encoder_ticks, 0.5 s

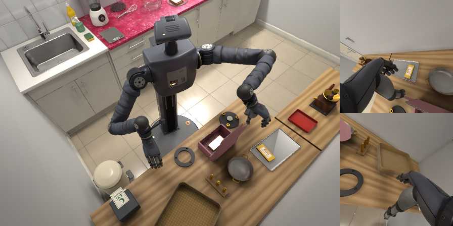R joints 20 42 -4 133 39 -105 30, 455 -286 185, 0 0 -100, 100 0 0, 96, tips 15 -12 123, 21 106 124, 4 106 125, -13 107 122, -28 104 102. L joints 106 45 -93 107 67 -104 112, 558 246 294, 8 -7 -100, -59 -81 1, 57, tips 15 -10 124, 21 -82 125, 4 -83 125, -12 -83 122, -28 -85 109. Torso joints 754. Base. Camera 903 -345 1220, -53 19 -82, 40 91 -5
2276,2520,2008,3565,2496,859,2392,96,15,-12,123,21,106,124,4,106,125,-13,107,122,-28,104,102,3250,2565,987,3267,2807,861,3318,57,15,-10,124,21,-82,125,4,-83,125,-12,-83,122,-28,-85,109,754,0,0,2048

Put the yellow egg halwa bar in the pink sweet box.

2283,2521,2008,3565,2501,853,2393,96,15,-12,123,21,106,124,4,106,125,-13,107,122,-28,104,102,3147,2515,916,3079,2741,900,3458,57,15,-10,124,21,-82,125,4,-83,125,-12,-84,122,-28,-86,109,750,0,0,2048
